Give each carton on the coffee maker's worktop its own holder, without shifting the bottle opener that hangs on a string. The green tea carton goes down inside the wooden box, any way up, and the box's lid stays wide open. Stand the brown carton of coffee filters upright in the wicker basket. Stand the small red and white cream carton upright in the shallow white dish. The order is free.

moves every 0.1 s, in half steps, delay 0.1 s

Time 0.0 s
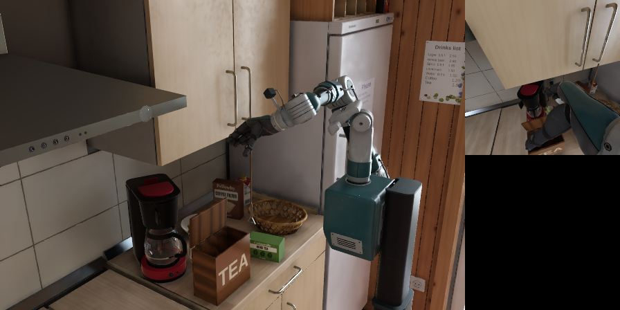C521 R504622581434571476462495592096t515488623i521606624m504606625r487607622l472604602e591595637

R501500497
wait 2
Re499490503
Re497484503
R503502497e497478503
Re496478502
Re495474502
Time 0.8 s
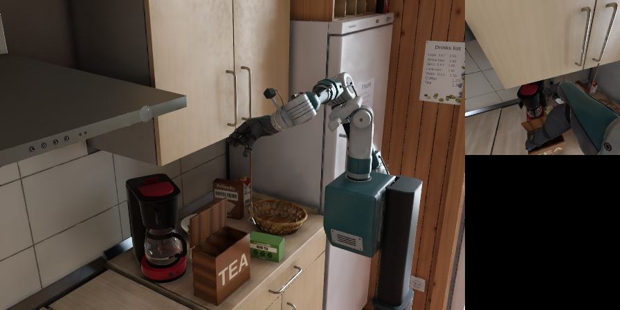C521 R504623581434571476462495592096t515488623i521606624m504606625r487607622l472604602e590591638

Re493470503
Re493466503
Re492464501
Re492462501
Re491460500
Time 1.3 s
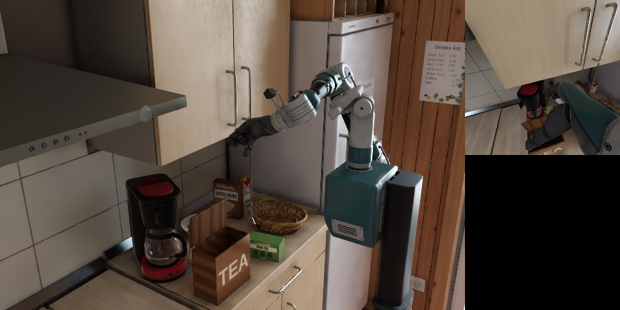C521 R504623581434571476462495592096t515488623i521606624m504606625r487607622l472604602e588582638

Re488460499
Re488460499
Re488460497
R501500497e488460497
Re487460495
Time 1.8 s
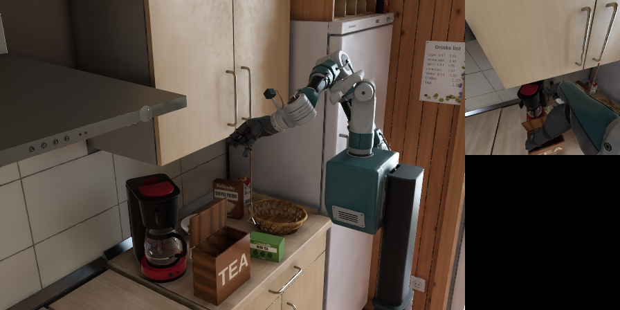C521 R504623581434571476462495592096t515488623i521606624m504606625r487607622l472604602e585572638

Re487460495
Re486462493
R501500497e486464493
Re486466493
Re488470492
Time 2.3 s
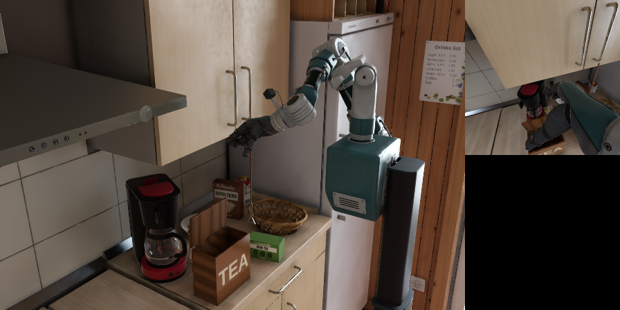C521 R503623581434571476462495592096t515488623i521606624m504606625r487607622l472604602e582562636

Re489474494
Re491478495
Re492482497
R504498498
Re496492500
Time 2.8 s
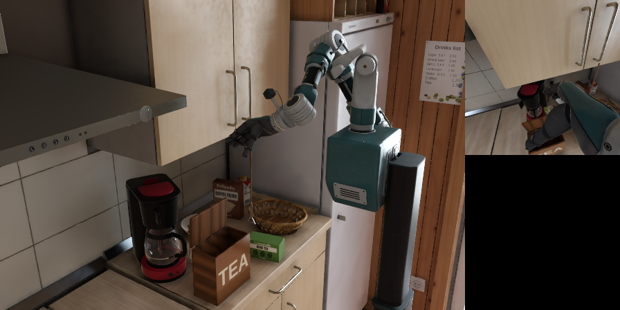C521 R504623581434571476462495592096t515488623i521606624m504606625r487607622l472604602e580557634

hold
R501498497
hold
hold
hold
R489500500505494496500t500503501i500497501m500497500r500497500l500498501e481512517
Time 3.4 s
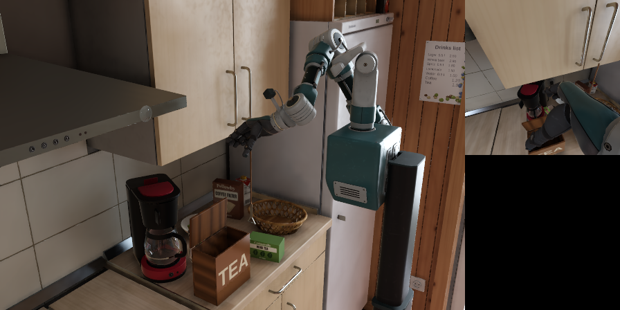C521 R504623581434571477462495592096t515488623i521606624m504606625r487607622l472604602e579557634

R475502502509488490500t500505501i500495501m500495500r500495500l500497502e464528532
R465506509511482486500m500495500r500495500e455540546
R465508515512478484500t500505500i500495500m500495500r500495500e462542552
R474512525515474485500t500504501i500498500m500499500r500496500l500496502e476534554
R484516529517470484500t500516502i500492501m500496500e482538563
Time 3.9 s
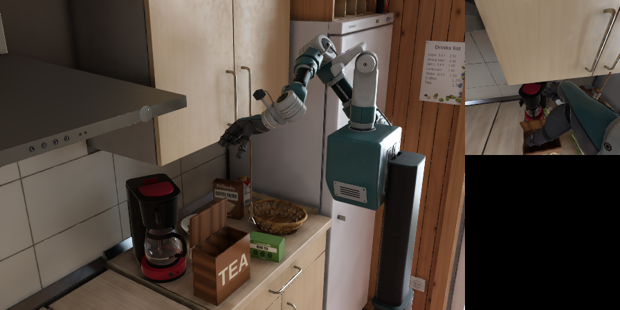C521 R497624583446580474449493586090t515495624i521598625m504600625r488600622l472601604e571565646

R494520531518468486500t500504500i500498500m500499500e483544571
R498522536516466486500t500511501i500494501m500496500
R499526538517466488500t500492499i500503500m500499500
R502528539517466490500t500493499
R506532537516464493500i500504499
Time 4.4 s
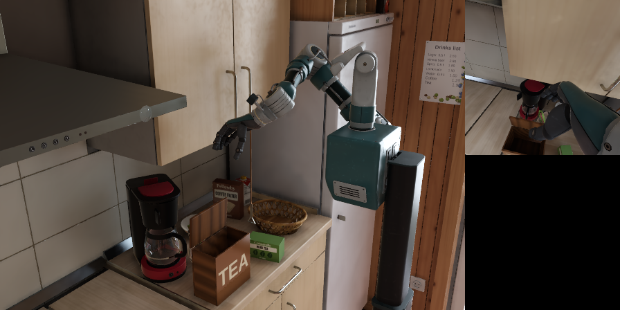C521 R496631593464590474425489565080t515501626i521595626m504597625r488598622l472598606e570574662

R506532539516464493500
R506538539516464493500
R506538539516464493500
R506544539515466495500e521530547
R508546538516466497500
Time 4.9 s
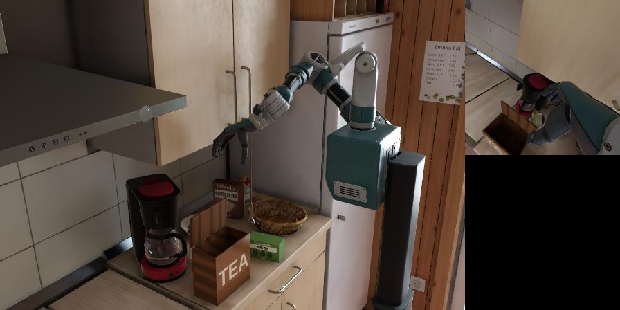C521 R497640604478595478408487536086t515496624i521598625m504597625r488598622l472598606e575582676

R508548538517464499500
R508550538517464499500
R507554541518464501500
R507558541518464501500
R507560541517464503500e522534534
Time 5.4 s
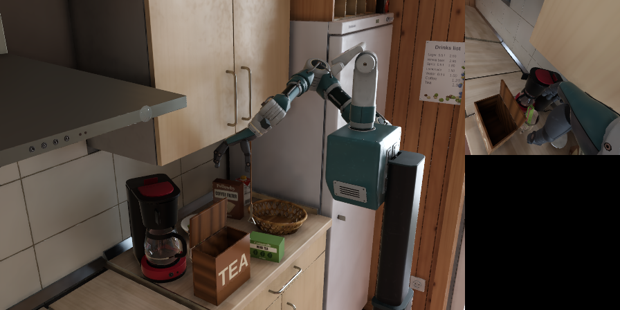C521 R500654615485598487401485503086t515496624i521598625m504597625r488598622l472598606e580591687

R508562538518466505500
R508566538518466507500
R510570537518466507500
R509572535518466507500
R512576532521466508500
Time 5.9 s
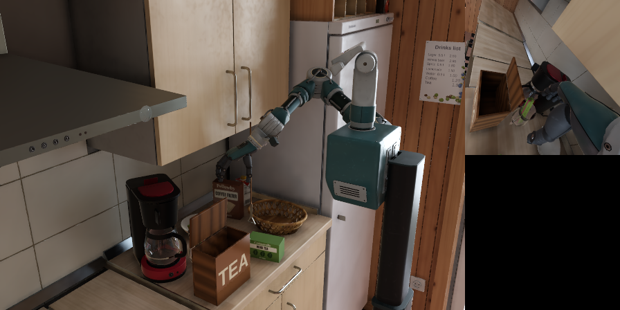C521 R502671626482598497406482469086t515496624i521598625m504597625r488598622l472598606e585601694

R513580525521468508500e505536515
R515582519520468506500
R516584512522468505500
R518586507522468505500
R521588504521466504500
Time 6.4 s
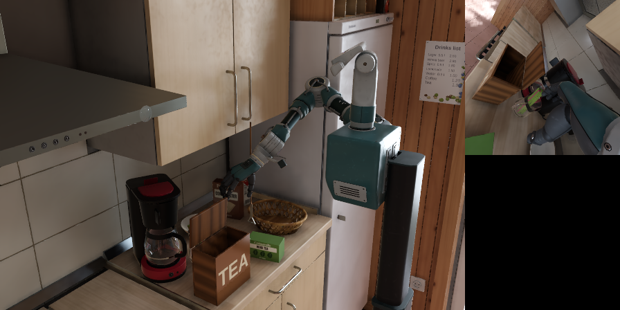C521 R505692633475596510421486440086t515496624i521598625m504597625r488598622l472598606e585611697

R521590504521466504500
R522586505521468504500
R525582511519470504500
R526572519517474503500
R528564525512478503500
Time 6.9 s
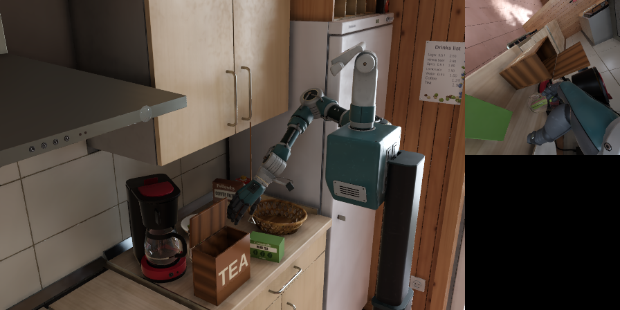C521 R510714636468593518442496419086t515496624i521598625m504597625r488598622l472598606e583622698

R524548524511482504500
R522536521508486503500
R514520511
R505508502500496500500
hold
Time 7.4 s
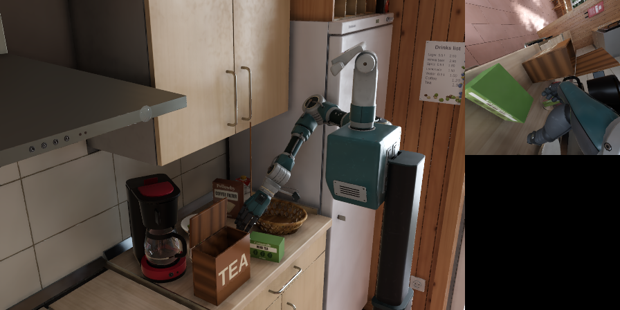C521 R515723641463591520453500412086t515496624i521598625m504597625r488598622l472598606e586627700

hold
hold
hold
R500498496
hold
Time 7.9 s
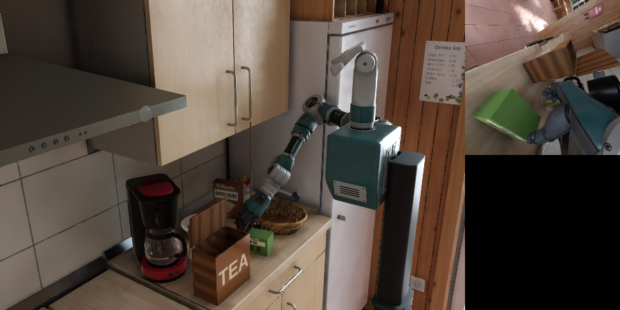C521 R515724641463591519453500412086t515496624i521598625m504597625r488598622l472598606e586627700

R500498496
hold
hold
R514500498506500495500t500502500i500499500m500499500r500498500l500499501
R529504500511500491500t500507501i500496501m500498500
R539516504514500487500t500502500i500499500m500499500
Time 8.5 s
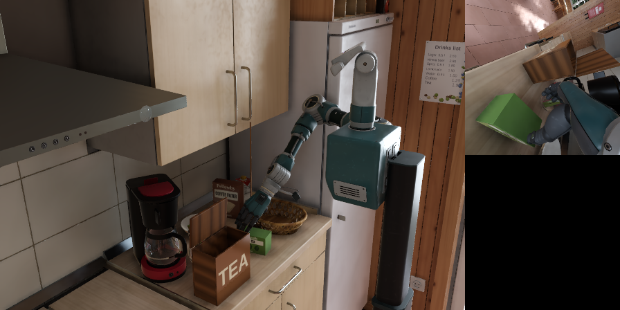C521 R518724641466591523453505412082t515499625i521596626m504596625r488597622l472597606e585624699

R541530508513500485500t500499500i500499500e476482485
R526542508510500489500
R507546506
R497542503
R496530500
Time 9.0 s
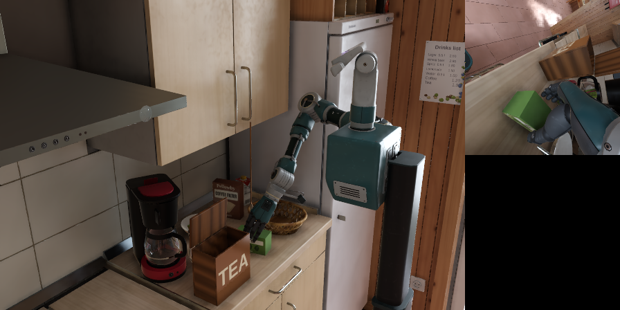C521 R523734644473592529454514412083t515498625i521595626m504596625r488596622l472595607e581626697

R497516497
hold
R501500497
hold
Rt500502500i500498500m500497500r500497500l500497501
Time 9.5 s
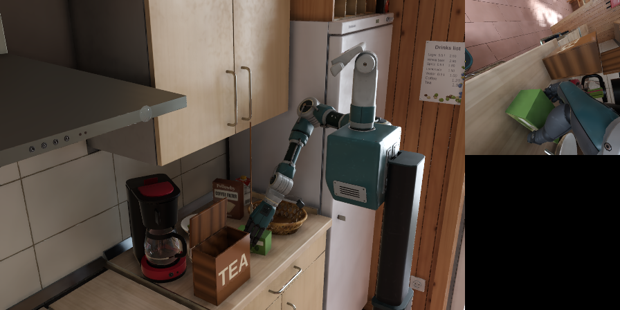C521 R523736644472592529454514412083t515498625i521595626m504596625r488596622l472595607e580629697

Rt500504500i500496500m500495500r500495500l500495502
Ri500496500m500495500r500495500l500494502
Rt500504500i500496500m500495500r500495500l500495501
Rt500504500i500496500m500495500r500495500l500496500
Ri500496500m500495500r500495500l500496500
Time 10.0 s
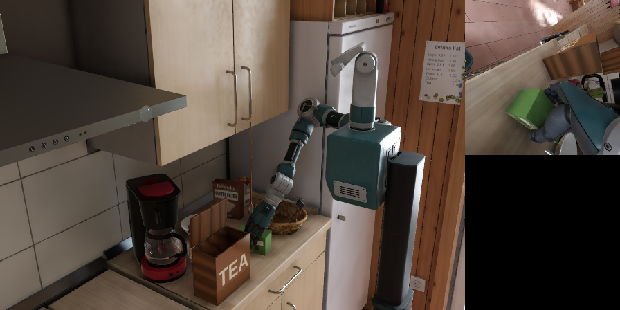C521 R523736644472592529454514412069t515504625i521589626m504587625r488588622l473585609e581629697

Rt500504500i500496500m500495500r500495500l500496500
Rt500504500i500496500m500495500r500495500l500496500
Rt500504500i500496500m500495500r500495500l500496500
Rt500499500i500495500m500501500r500495500l500496500
Rt500501500i501500500m500499500l500501500
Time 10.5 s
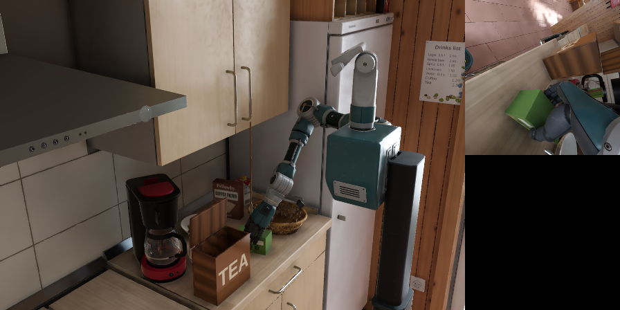C521 R523736644472592529454514412064t515505625i521584626m504584625r488582622l473579609e581629697

Rt500507500i500499500r499500500
Rt500513500i500498500m500497500r500500499
Rt500513500i500495500r500498500
R500498496t500511500i500494500m500496499
R504496481i500493499m500495499l500498500
R508494464
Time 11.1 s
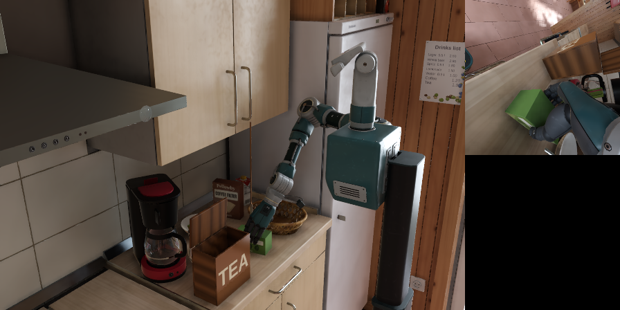C521 R523736644472592529454514412061t516508625i521584626m504583625r487582622l473581610e580629697

R513496446t499511499
R514496439
R514498439
R512500444
R512504453
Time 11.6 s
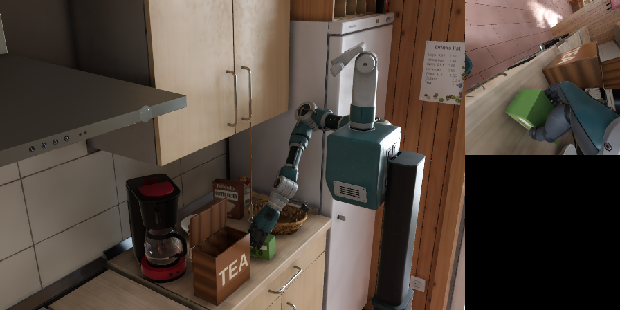C521 R526735631473592529454514412061t515507624i521583625m504583625r487582622l473580609e576635695

R509504465
R506502480
hold
hold
hold
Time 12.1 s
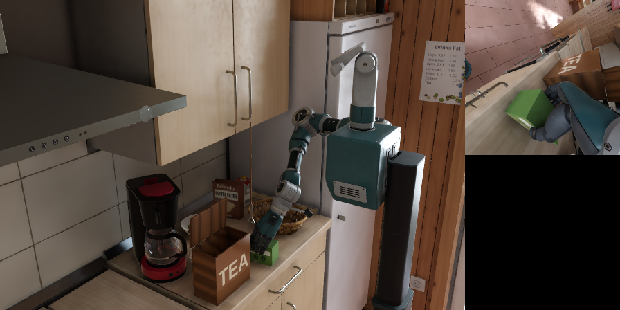C521 R527735625472592529454514412061t515507624i521583625m504583625r487582622l473580609e575637694

R501502497t500506500i500497500m500498500r500499500
Rt500501500i500499500m500499500r500499500
Rt500499500i500501500m500501500r500501500l500501500
R497500499t500499500i500502500m500502500r500502500l500502500
R487500506499502503500t500498500i500503500m500503500r500503500l500503500
R473498512495502504500t500498500i500503500m500503500r500503500l500504500
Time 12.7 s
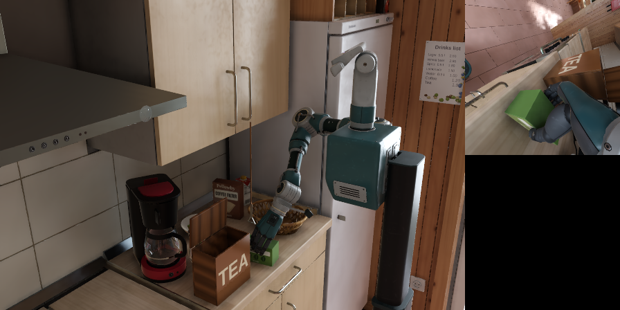C521 R527736625472592529454514412065t515505624i521585625m504584625r487583622l473581610e575638694

R460496522492504508500t500493500i500509500m500509500r500511500l500511498
R450496526491504510500t500495500l500512498
R452496526491504510500m500506500
R458496523493504510500e511506506
R468496516494504507500l500501500e509504505
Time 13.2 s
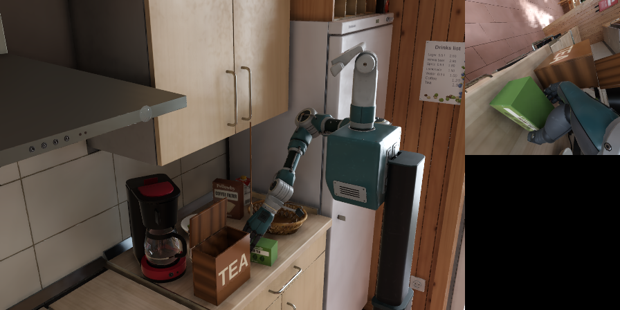C521 R516735631466591524450504413080t515499624i521594625m504594625r487594622l472595607e579639696

R476498511496504506500l500501500e505506502
R487498506497502503500e505504502
hold
hold
hold
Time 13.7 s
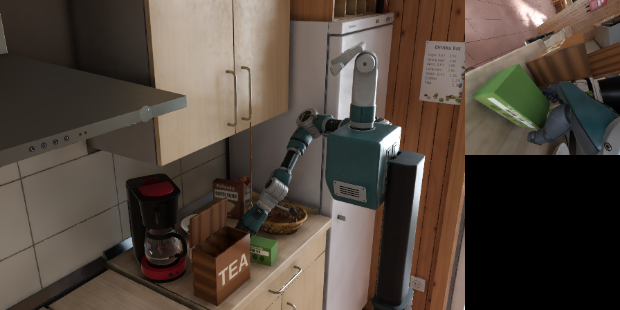C521 R511735634464591522449500414080t515499624i521594625m504594625r487594622l472596607e580640696

R496500500
R492500501
hold
hold
hold
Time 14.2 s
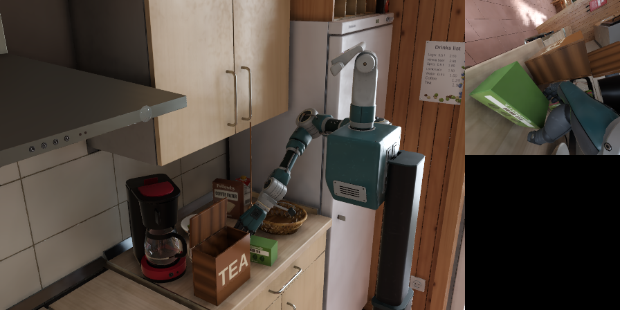C521 R510735635464591522449500414080t515499624i521594625m504594625r487594622l472596607e579640696

Rt501512501i500494501
hold
Rt501511501i500494501
Rt501509500i500494500
Rt501507500i500494500
Rt501508500
Rt501510500i501494500
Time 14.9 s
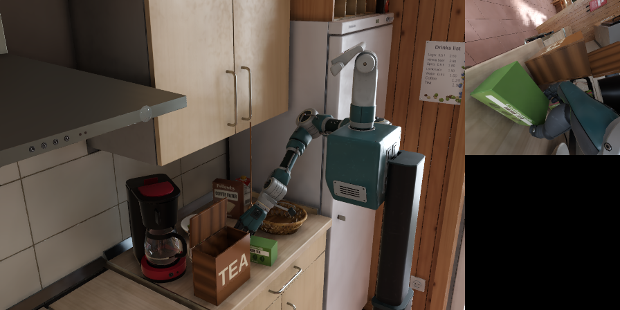C521 R510735635464591522449500414064t517512625i522588626m504594625r487594622l472596607e579640696

hold
hold
R499484494500502500500t501507500
R498464490
R496440486498504501500
R496424482498506501500
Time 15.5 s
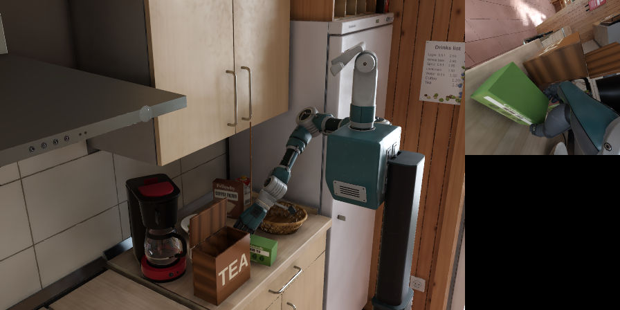C521 R510728633464591522447500415063t517513626i523588626m504594625r487594622l472596607e579635696

R497406477498508501500
R499392474498510501500
R503386472497512499500e500404491
R509384472498512496500e502396484
R517386469498514495500e505394478
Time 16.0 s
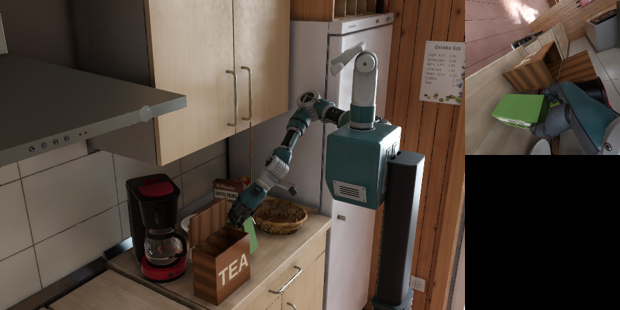C521 R510704629466591523441498420063t517513626i523588626m504594625r487594622l472596607e579613695

R523388463495518494500e513394475
R524394454490522487500
R519400444486524482500
R510416434479524478500
R501434429477522477500
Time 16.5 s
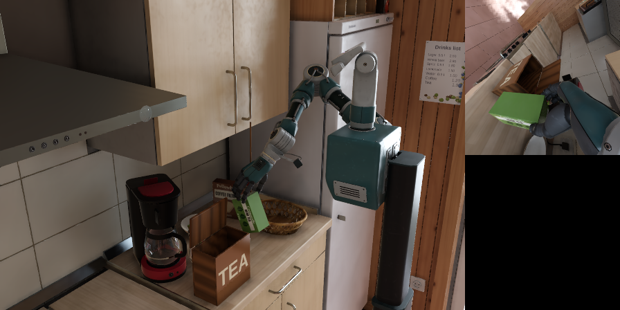C521 R516677618480596520427499432063t517513626i523588626m504594625r487594622l472596607e580588685

R488452429472518477500
R478466431470516476500
R466480434468514477500
R460490435468512477500e452530482
R455498434469510479500
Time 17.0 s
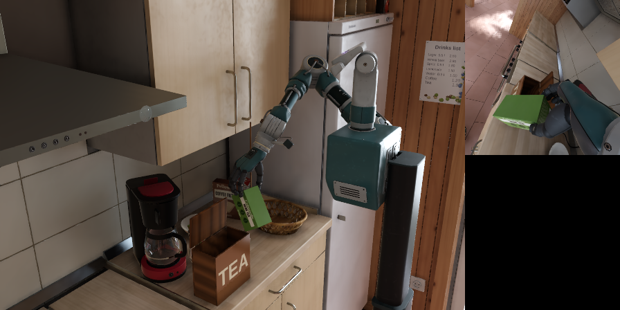C521 R511668600502600497417499444063t517513626i523588626m504594625r487594622l472596607e572587677

R454500437467510480500
R456502445470508481500
R460502454471508484500
R466502463476506486500
R471502469480506489500
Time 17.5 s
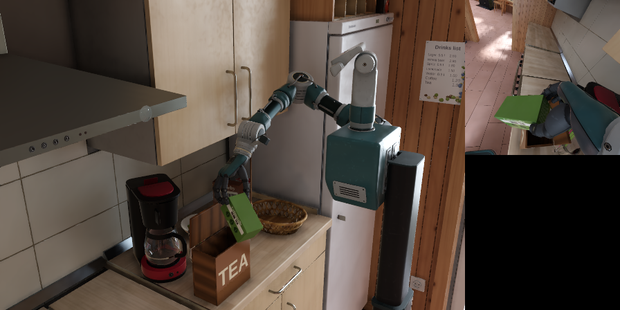C521 R500668585517594470413500450063t517513626i523588626m504594625r487594622l472596607e561603676

R478502475483504492500
R485500481487502495500
R493500490494502496500e492516497
Re497504499
hold
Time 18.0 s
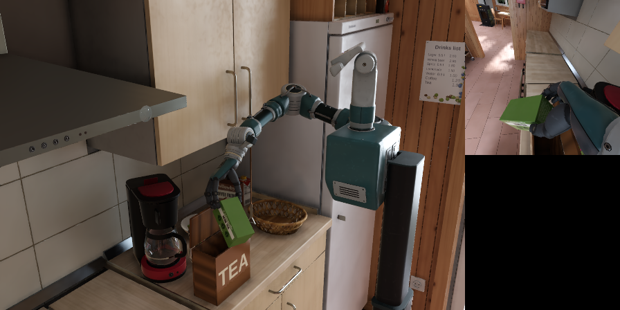C521 R496668580522589459412500453063t517513626i523588626m504594625r487594622l472596607e558609675

hold
hold
hold
hold
hold
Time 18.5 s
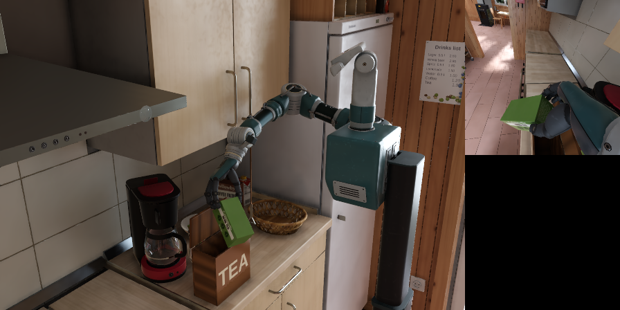C521 R496668580522589459412500453063t517513626i523588626m504594625r487594622l472596607e558609675

R501500497
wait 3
R504500498493502499500
R504502498487506495500
R504502500481510491500
R504502500478512490500
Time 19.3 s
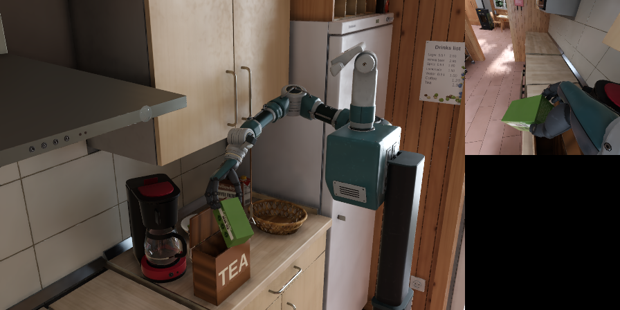C521 R496668580523586454411500455063t517513626i523588626m504594625r487594622l472596607e559613678

R505502498474514490500e512532521
R505502498474514490500
R505502498476512491500
R504504498479512492500
R504502498483510492500
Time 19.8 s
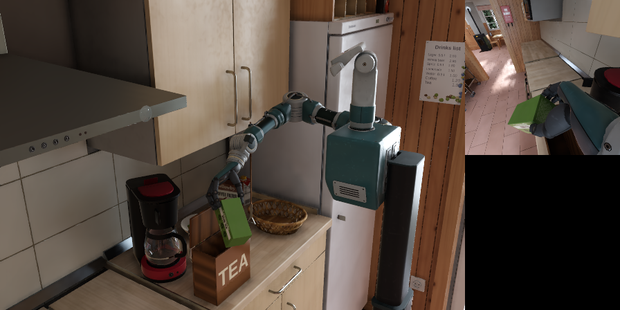C521 R497668580523571434406499466063t517513626i523588626m504594625r487594622l472596607e562620683

R504502498487508495500
R503500497492504497500
hold
hold
hold
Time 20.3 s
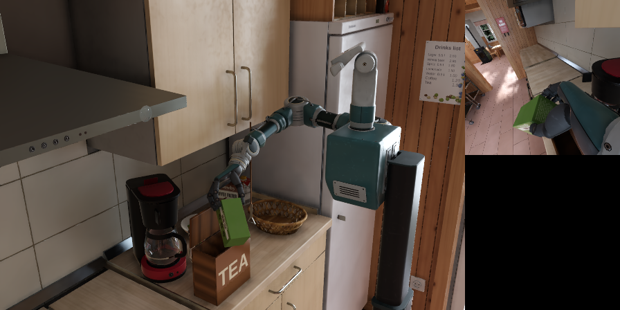C521 R498668580522565427404500471063t517513626i523588626m504594625r487594622l472596607e563623684

hold
hold
R502500495
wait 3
Rm500494500
hold
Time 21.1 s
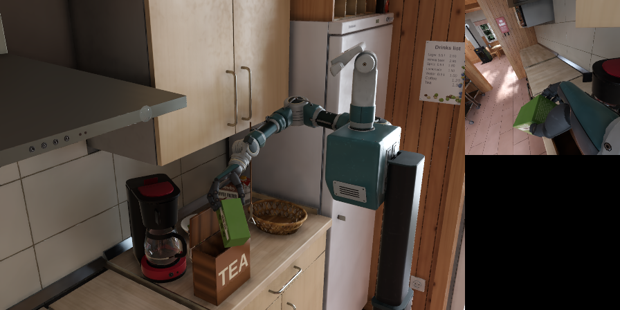C521 R498668580522565427404500470062t517513626i523588626m504591625r487594622l472596607e563623684

Rm500495500
Rm499494500
hold
hold
Rm500497499
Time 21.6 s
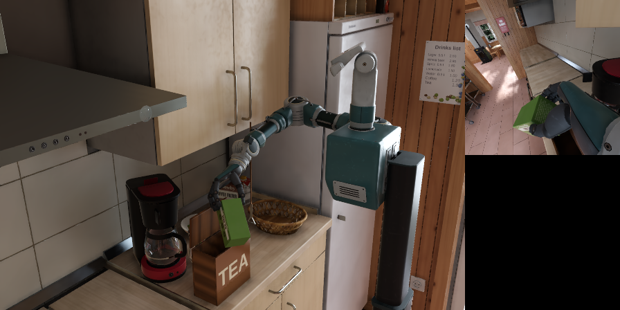C521 R498668580522565427404500470061t517512626i522587626m503589626r487594622l472596607e563623684

hold
hold
R506498493506496504500
R509498490510492509500
R510498487515488513500
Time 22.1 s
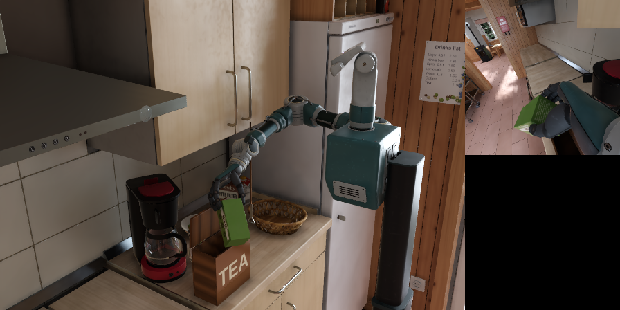C521 R498668579522568430405498468061t517512626i522587626m503589625r487594622l472596607e562621683

R510498487520484515500
R507494490523482518500
R505492491526482519500
R502492495527484521500e491460480
R500494496527484521500e493456479
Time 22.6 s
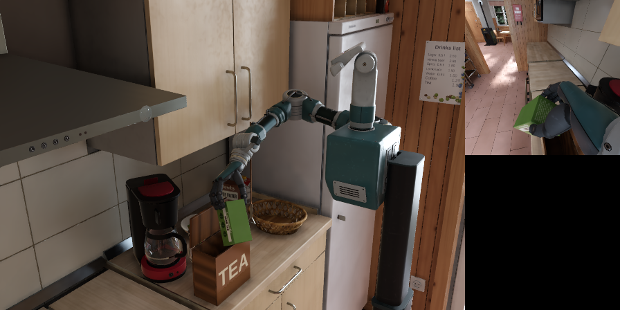C521 R500667578519584449412492453061t517512626i522587626m503589625r487594622l472596607e560613679

R501494497529482520500
R499496498528482518500
R498496496529484520500
R497500497529484520500
R497500497530484519500
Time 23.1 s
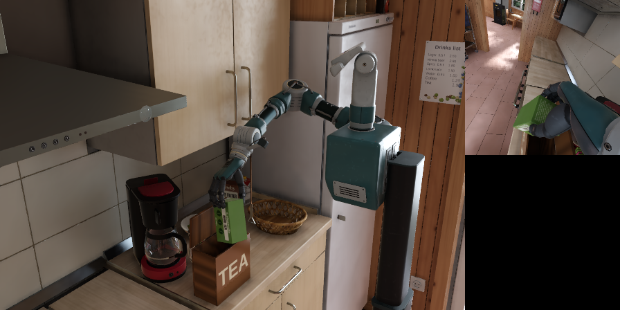C521 R498667579509596474422491438061t517512626i522587626m503589625r487594622l472596607e558603673

R497502499530484517500
R497502499527486516500e495464469
R497504499526488515500
R497504499524488514500
R496504500520490511500
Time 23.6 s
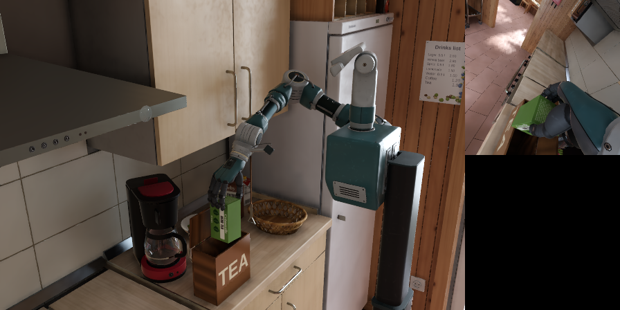C521 R497668581497600498432497427061t517512626i523587626m503589625r487594622l472596607e557594665

R496506502515492509500
R498504501511494506500e495502494
R502502499508498503500
hold
hold
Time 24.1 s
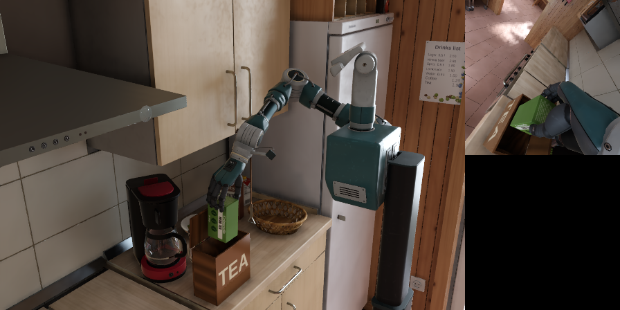C521 R496669581493599507434501424061t518512626i523587626m503589625r487594622l472596607e556593663

hold
hold
hold
R502500499
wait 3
R499510503501498502500
R494522507502498504500
R496534506e490532511
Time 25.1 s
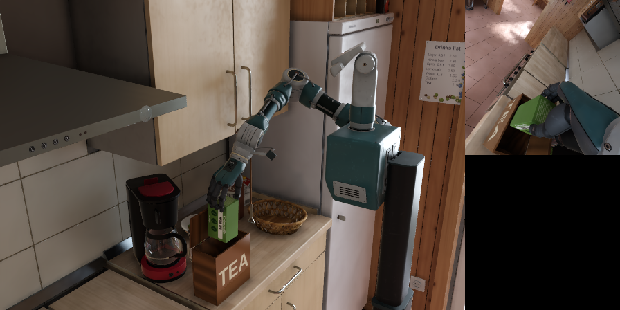C521 R496671582492599507435500424061t518512626i523587626m503589625r487594622l472596607e556594663

R500538500e485548515
R502552499e482560514
R502566499e482572514
R502582499e481582511
R498590501499500498500e485596515
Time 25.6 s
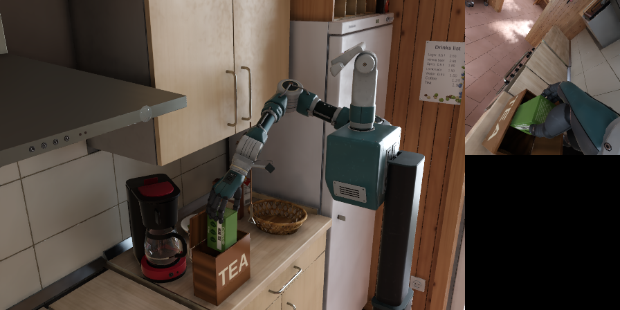C521 R495684583491599507435500424061t518512626i523587626m503589625r487594622l472596607e551610667

R495594502497500497500e486598508
R494594505496500495500e495598509
R494586505496500495500
R495576504498500495500e500574500
R496556502
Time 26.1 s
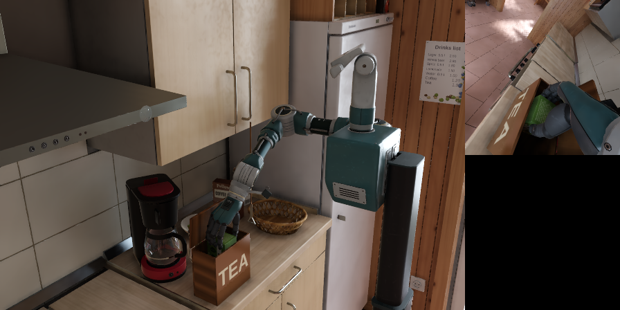C521 R493708584495600504435500424061t518512626i523587626m503589625r487594622l472596607e549633668

R502550499
R502536499
R502524499e504532500
R501512497
hold
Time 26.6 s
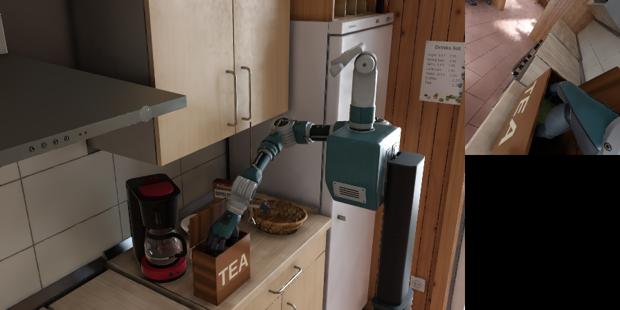C521 R493718584496600504435501424061t518512626i523587626m503589625r487594622l472596607e550641668

R502500499
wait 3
Rt500504500i500497500m500499500
Rt500499500i500499500m500499500
Ri500501500m500501500r500501500l500501500
Rt500499500i500502500m500502500r500502500l500502499
Rt500498500i500503500m500503500r500503500l500502499
R501498497t500497500i500503500m500503500r500503500l500503499
Ri500503500m500503500r500501500l500502499
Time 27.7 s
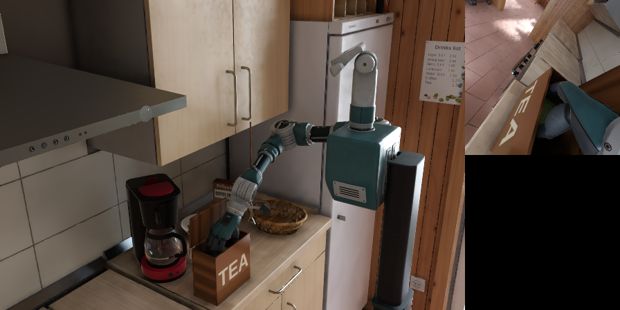C521 R493718584496600504435501424068t518509626i523591626m503592625r487597622l472597606e550641668

R501494497t499495499i499503500r500499500
R504480498t498494499m501502500r500497500l500499501
R504458498t498494499m501501500l500498501
R503434497t498495499
R507420497
